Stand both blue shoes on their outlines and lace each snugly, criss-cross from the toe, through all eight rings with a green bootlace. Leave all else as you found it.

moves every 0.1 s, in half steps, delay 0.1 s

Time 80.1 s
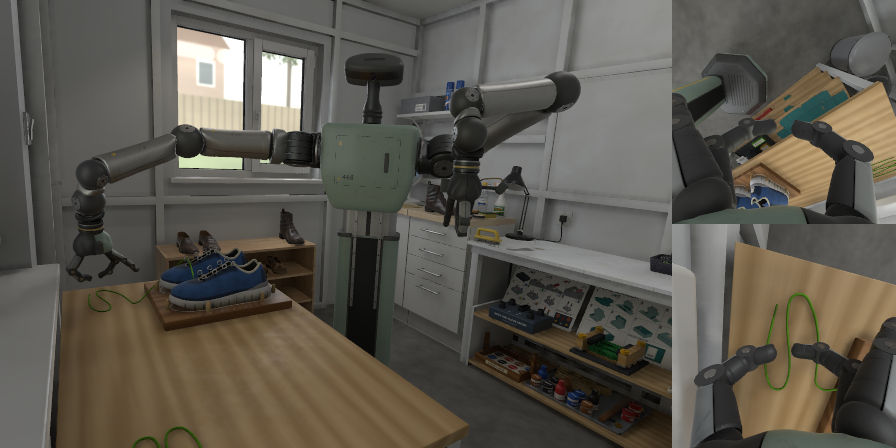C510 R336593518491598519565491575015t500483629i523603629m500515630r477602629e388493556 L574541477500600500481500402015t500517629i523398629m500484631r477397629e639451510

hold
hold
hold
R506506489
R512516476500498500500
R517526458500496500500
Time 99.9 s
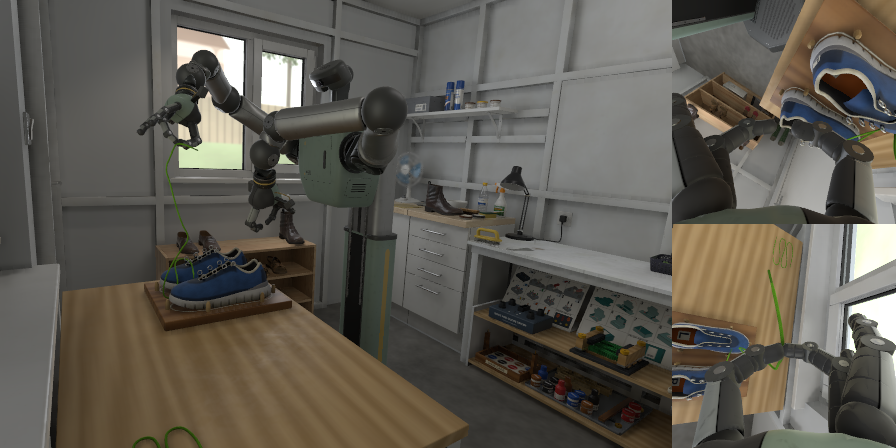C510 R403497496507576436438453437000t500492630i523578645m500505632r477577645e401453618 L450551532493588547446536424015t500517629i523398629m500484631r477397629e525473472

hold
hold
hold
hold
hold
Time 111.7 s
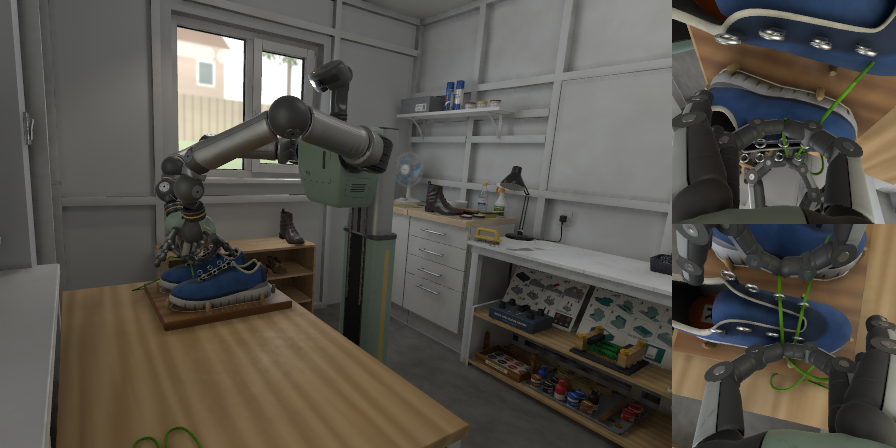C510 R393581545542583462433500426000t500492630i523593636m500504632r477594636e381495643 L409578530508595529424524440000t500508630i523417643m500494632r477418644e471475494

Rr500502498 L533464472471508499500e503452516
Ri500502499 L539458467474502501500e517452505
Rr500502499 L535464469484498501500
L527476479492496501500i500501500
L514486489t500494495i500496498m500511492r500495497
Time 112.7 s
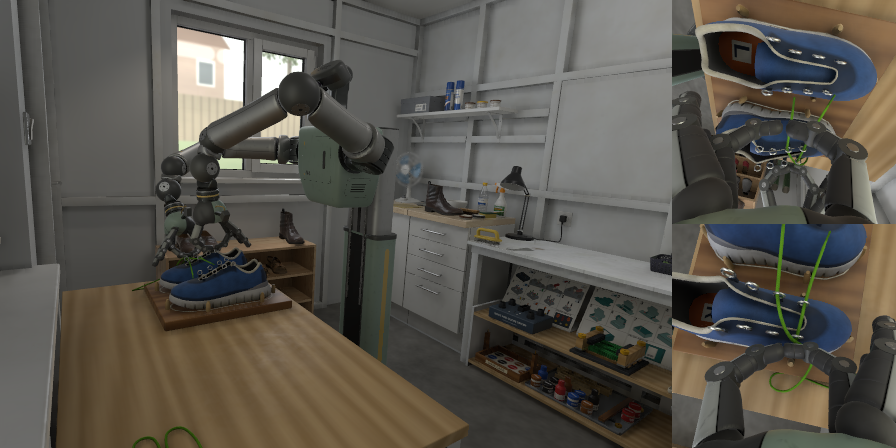C510 R393581545542583462432501426000t500492630i523597634m500505632r477597634e381496644 L417568521508599510423512437009t500514629i523403633m500487630r477403634e477463494

L482512522508498499500t500502500m500498500
L480522524516496497500
L482526522522494498500
L485528517526494497500
L490520510522494498500
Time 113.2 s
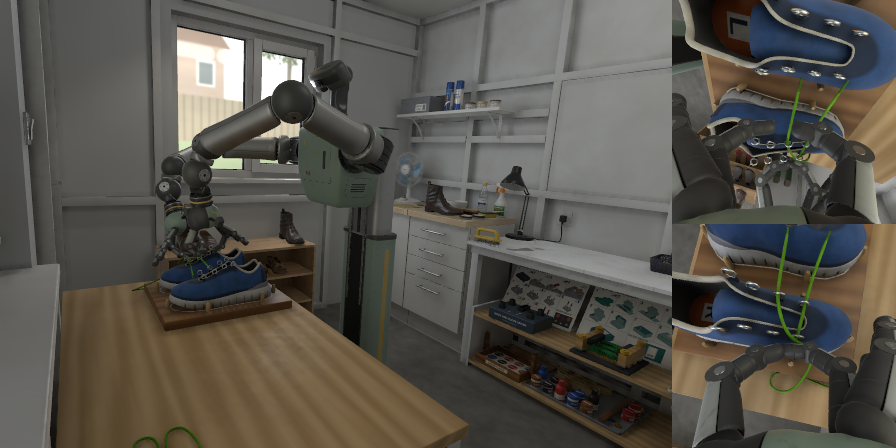C510 R393581545542583462432501426000t500492630i523597634m500505632r477597634e381496644 L411574527509596525426523437016t500518629i523398629m500484630r477398629e473471494

L496514509516496497500
L499506506508498499500
hold
hold
hold
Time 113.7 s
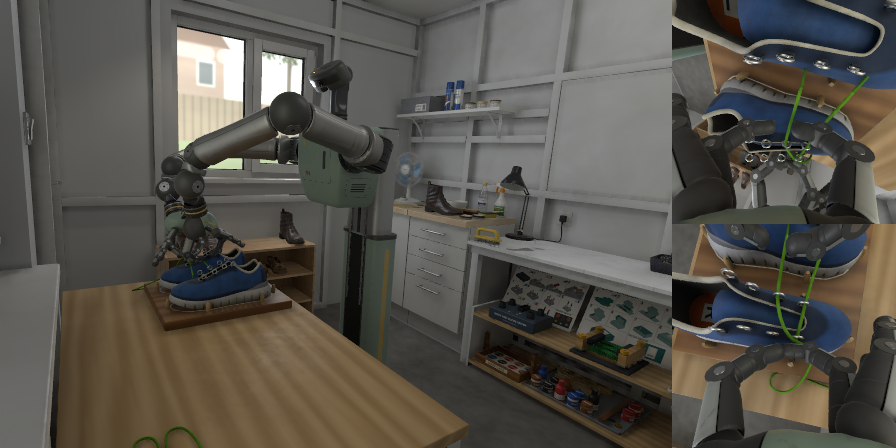C510 R393581545542583462432500426000t500492630i523597634m500505632r477597634e381495644 L410576529510594532428529438016t500518629i523398629m500484630r477398629e472475493

hold
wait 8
L497500505497504494500
L490500510494510487500
L482500515490516479500
L479502516487520474500
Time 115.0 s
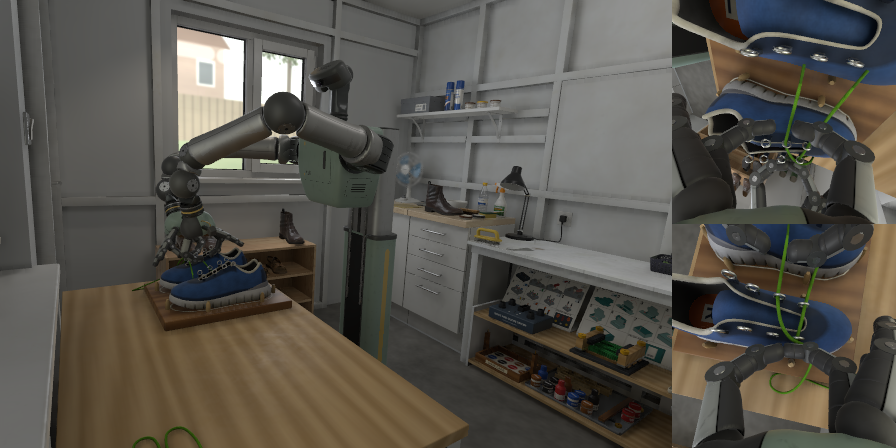C510 R393581545542583462432501426000t500492630i523597634m500505632r477597634e381495644 L409577530520594528426533441016t500518629i523398629m500484630r477398629e464474502

L479504518487522472500
L483504519487520474500t500498500m500501500e418536643
L493506516491512483500m500502500e449538599
L502510510495506493500t500496499i500502502m500505498r500503503
R506498497500500500500 L508510501t500500501i500499500m500500501r500499500
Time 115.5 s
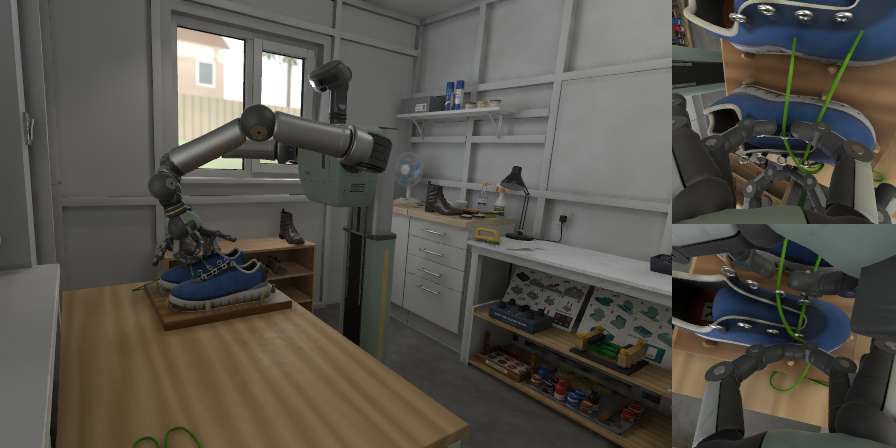C510 R393581546542582462432500426000t500492630i523597634m500505632r477597634e381495644 L405578534541590515425542449013t500516628i523398629m500486630r477398629e447480529

R504498497 Lt500498499i500501501m500503499r500501501
R502498500 Lt500501500i500499499m500499501r500499499
Lt500499500m500501500
Rm500497498r500500499 Lt500496501m500504501
Rr500501499
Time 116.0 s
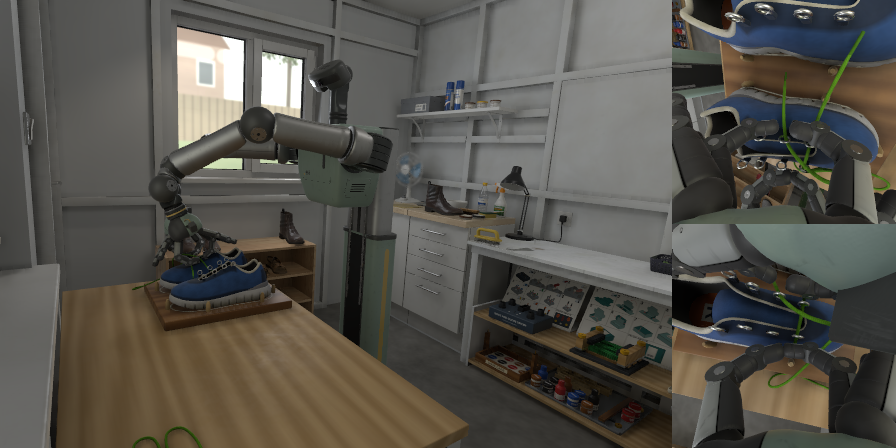C510 R393581546542582462432501426000t500492630i523597634m500505632r477596634e381495644 L405579534541590515425542449010t500515629i523398629m500487630r477399631e447480529

Rt500502499m500498498r500501499 L504498499t500496500m500505500
Lt500496500m500505500
Rt500501499 Lt500496500m500505500
Lt500496500m500505500
Lt500496500m500505500
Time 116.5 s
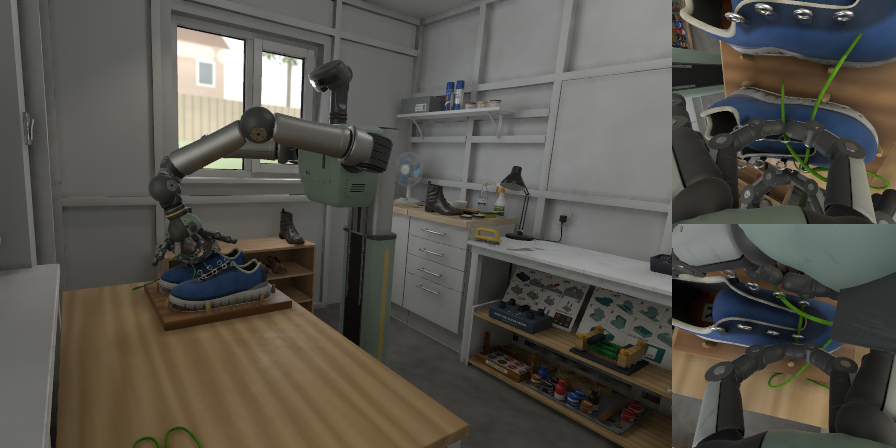C510 R393581546542582462432501426000t500492630i523597634m500506632r477597633e381495644 L405579534541590515425542449000t500509630i523398629m500494632r477399631e447480529

Lt500495500m500506500
Lm500506499
Lt500494499
Lt500496498m500504497
Lt500496497i500501501m500508495r500499499
Lt500493494i500504504m500513491r500501501
L506500499t500490492i500506505m500518487r500505504
Li500506505m500518487r500507506
Li500506505m500518488r500508506
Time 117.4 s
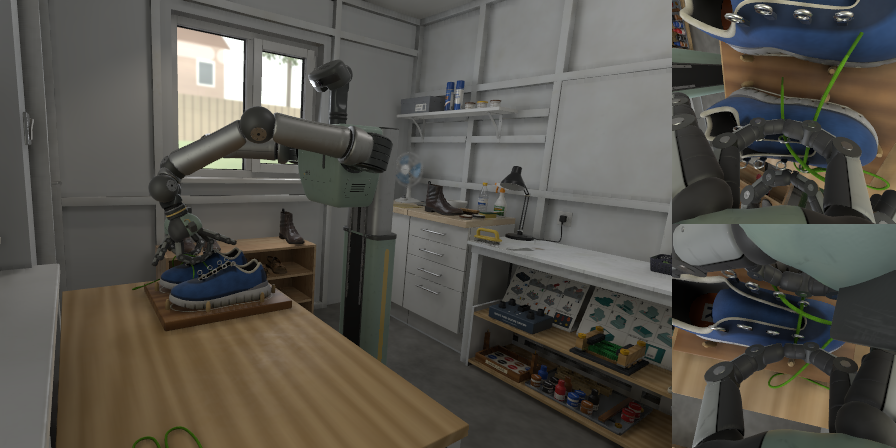C510 R393581546542582462432501426000t500492630i523597634m500506632r477597633e381495644 L405579533541590515425542449000t500507630i523403634m500495632r477403634e447480529

Li500506505r500506505
Li500507505r500506504
R502496500t500500499m500499499 L504494501498496502500i500507505
R502494498t500496499i500502498m500504499r500502498 L506488501497490505500i500504503
R501490496t500491500i500505496m500509499r500504496 L508478499494476509500i500504503
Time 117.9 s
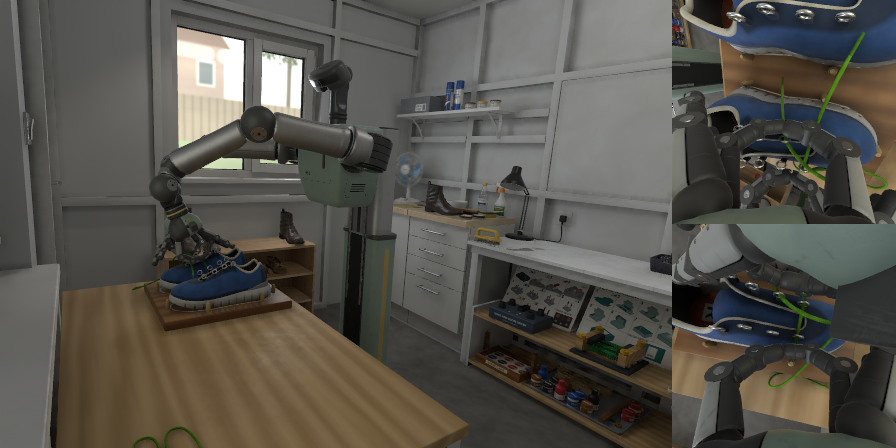C510 R393581545542582462432501426000t500491629i523597633m500507631r477598633e381495644 L405578534539591515426540446000t500507630i523410640m500495632r477415642e448479526

R501488494t500490500m500510500r500505496 L508466497491458516500i500502501
R501488494t500493500i500504497m500508500 L508456497489446520500i500501500
R501490494m500504500 L508448497488440523500t500498498i500499499m500504496r500495497
L508448499486442523500t500499499i500493495m500501498r500492494
R502496500 L506452497488444523500t500500499i500488492m500500498r500488492
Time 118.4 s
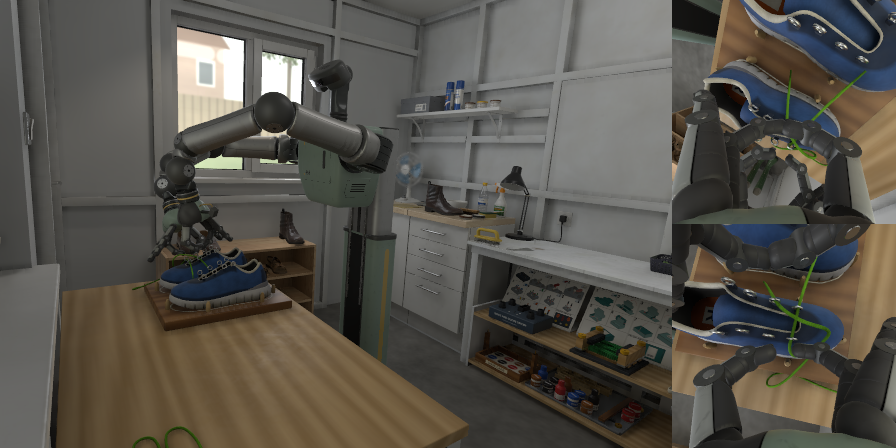C510 R392578544542583462432501426016t500482629i523603629m500516631r477603629e381494642 L406566533511598517460519411000t500507630i523414642m500494632r477413641e465472501

Rt500501500m500499500 L512460488491456518500t500499498i500487491m500503497r500489492
Rt500501500 L523474471496474509500i500490493r500491494
L536482453496490503500i500495496
L551486434i500499499r500498499e550474471
L564484427493504497500r500501500e557458476
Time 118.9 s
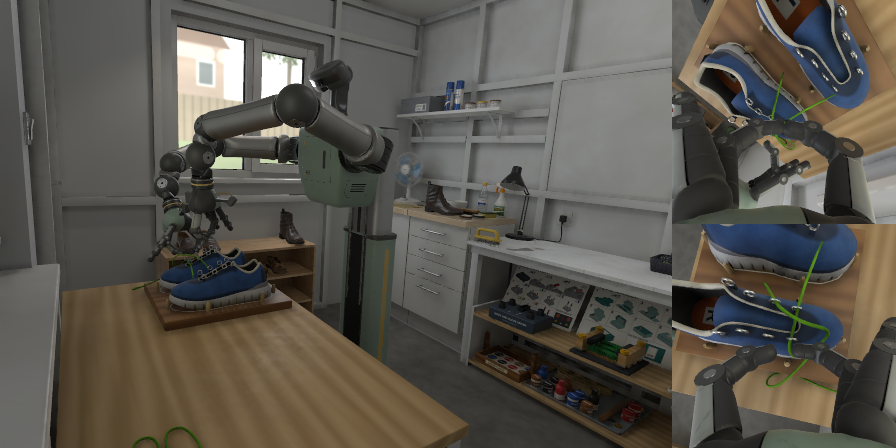C510 R392578544542582462432501426015t500483629i523603629m500515631r477603629e381494642 L413560522502599513474513404000t500508629i523404635m500494631r477404634e480468489

L575484430487510496500i500501501m500503498r500501501e551464481
L580484435482514493500i500502502e548472483
L582484436481516493500r500498498e547472488
L584484438478516492500i500500499e550458495
L587482440478516492500t500499499i500499499e547458500
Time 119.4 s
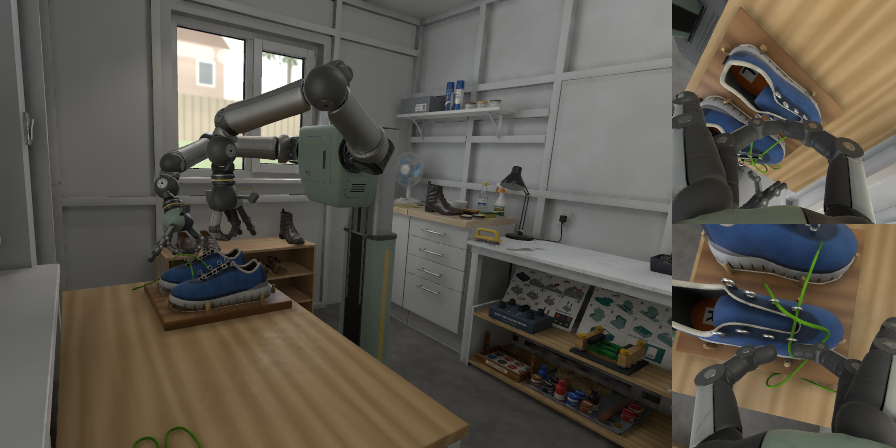C510 R392578544542582462432501426015t500483629i523603629m500515631r477603629e381494642 L434556504507600497463500407000t500508629i523406636m500494631r477407637e495458484

L587482440478516492500i500499499e550470495
L579484443479516494500i500504502e547484491
L566488451482514493500i500504503e539490493
L547490467487510494500i500504503m500502498
L525494483
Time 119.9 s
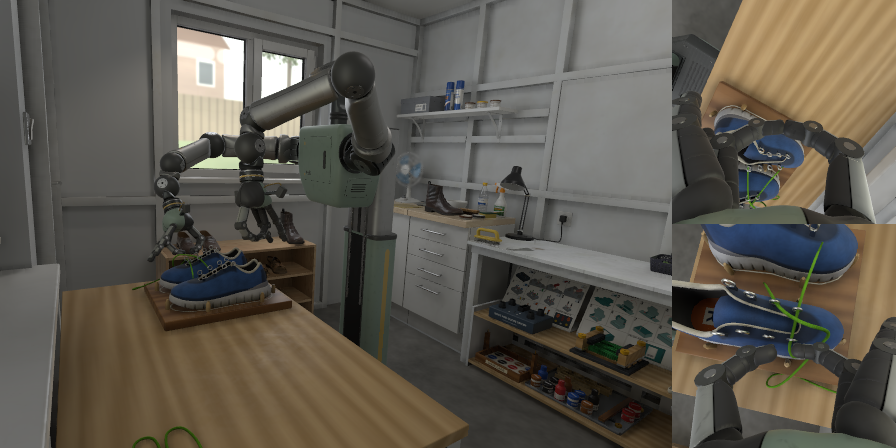C510 R393578544542582462433501426015t500483629i523603629m500515631r477603629e381494642 L453553489511597480450487414000t500508628i523408638m500494631r477409639e509453482

Lt500499499
L502498502
hold
hold
hold
hold
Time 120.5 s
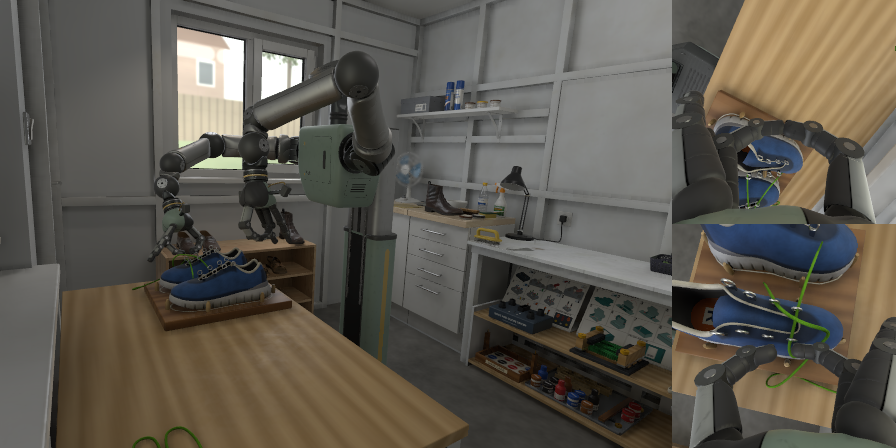C510 R392578544542582462432501426015t500483629i523603629m500515631r477603629e381494642 L454553488511597479450487414000t500508628i523409638m500494630r477409639e510453482

L499498504i500500499
hold
hold
Li500499500
hold
L501498504m500502499r500496497
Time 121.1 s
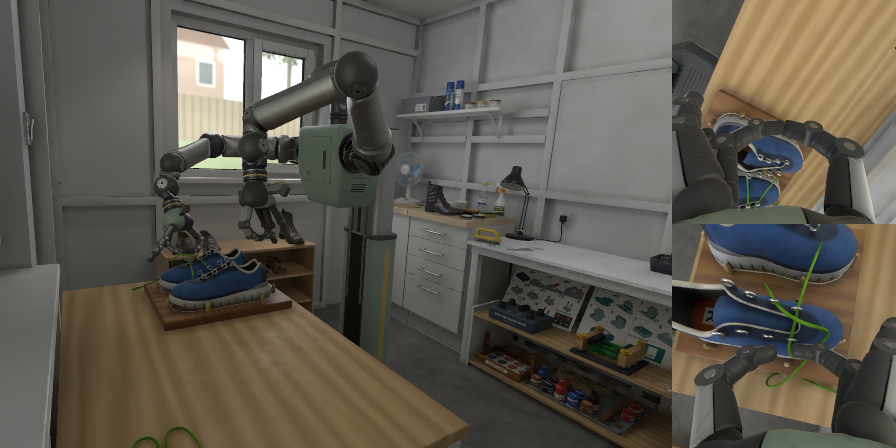C510 R392578544542582462432501426015t500483629i523603629m500515631r477603629e381494642 L454553489511597479450487414000t500508628i523408638m500494630r477409639e509453482

L494502509504502499500t500503500i500498498m500499500r500492494
L483508519510504500500t500508500i500493494m500492500r500494496
L468516534518508501500t500512501i500489492m500488501r500489491
L452524549527510501500t500510501
L436532564535512504500t500506500m500494500r500495495
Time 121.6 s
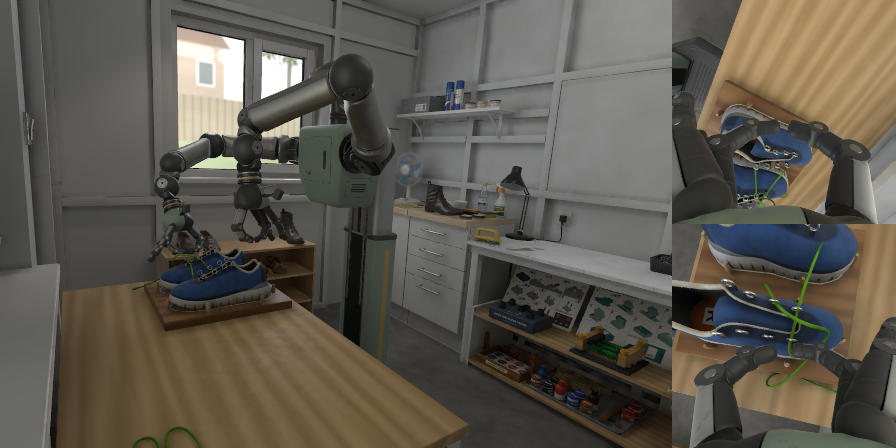C510 R392578544542583462432501426015t500483629i523603629m500515631r477603629e381494642 L447556496510599491446498416015t500517629i523400631m500484631r477400631e505456482

L428538574541514505500t500502500i500498498m500499500r500498498e449536501
L425540579544516506500i500499499e446538504
L426538576544516506500
L425540579544516508500t500499501m500501500
L426540576543514511500
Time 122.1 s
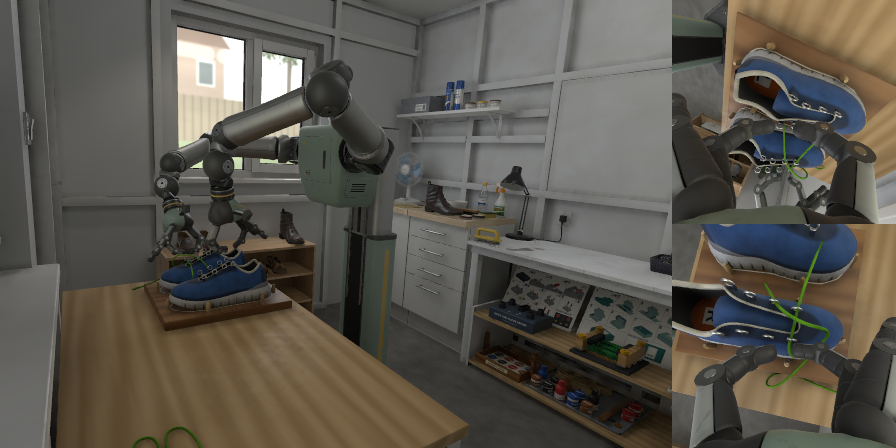C510 R392578544542583462432501426015t500483629i523603629m500515631r477603629e381494642 L426567517507596529434526430018t500519629i523398629m500483631r477398629e490468483

L435536569536512510500t500499500
L444530561528510507500t500499500m500501500
L460522546t500499500
L475512531505500503500
L489504516
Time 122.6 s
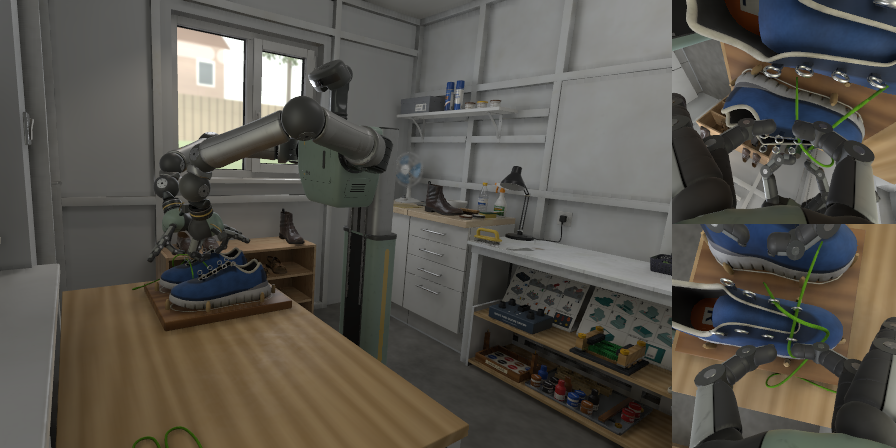C510 R392578544542582462432501426015t500483629i523603629m500515631r477603629e381494642 L413574531506588547428536441016t500518629i523398629m500484631r477398629e480478486

R502498502
hold
hold
hold
R500496498500492502500m500499500
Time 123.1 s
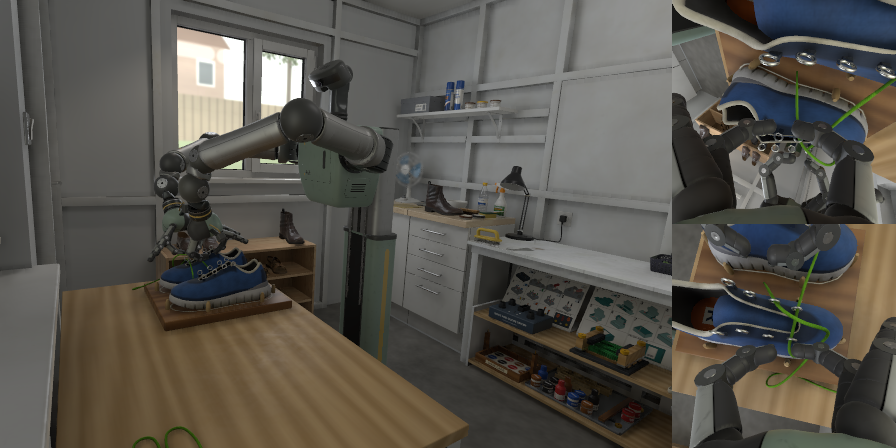C510 R392578544542582462432501426015t500483629i523603629m500515631r477603629e381494642 L412575531505588547428536441016t500518629i523398629m500484631r477398629e479479486

R499494494501482504500
R496490487501470508500
R494486479502456512500
R493482475502446514500e539448389
R493482473503444516500
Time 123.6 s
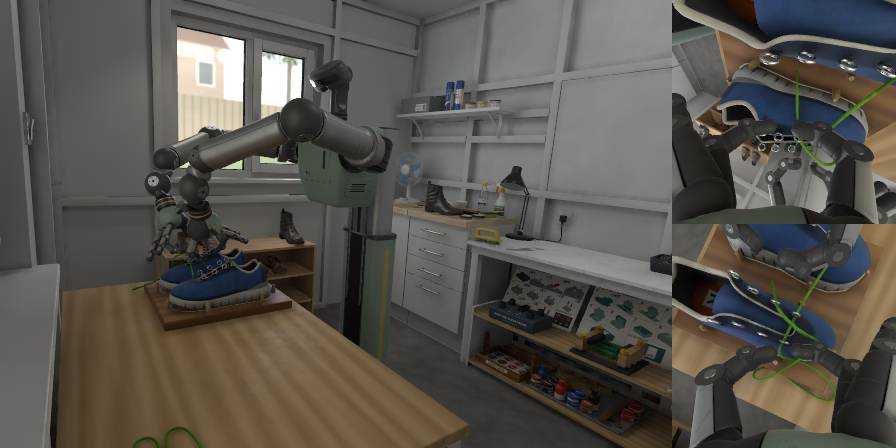C510 R391576540546586478460497408014t500483629i523603629m500515631r477603629e387486625 L412575531505588547428536441016t500518629i523398629m500484631r477398629e480479486

R491480475503444516500
R494482477502446514500
R494486477501446514500
R496492480501452514500t500501500
R502502489502468510500t500502499i500499501m500497498r500499501
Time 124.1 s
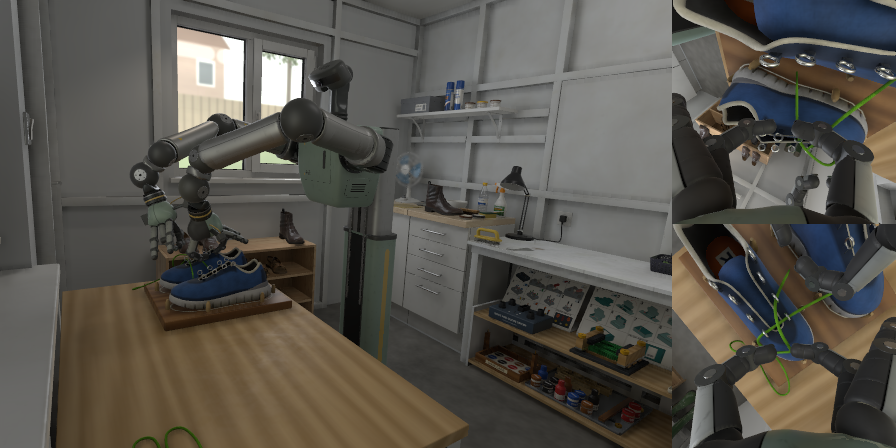C510 R388573533539592501510497401014t500483629i523603629m500515631r477603629e404480598 L412575531505588547428536441016t500518629i523398629m500484631r477398629e480479486

R508514499501484504500t500501500i500500499m500499500r500499500
R511522504500494502500r500500499
R509520504t500501500i500501499m500500501r500501499
R507512505t500504500i500502498m500496500
Rt500505500m500495500
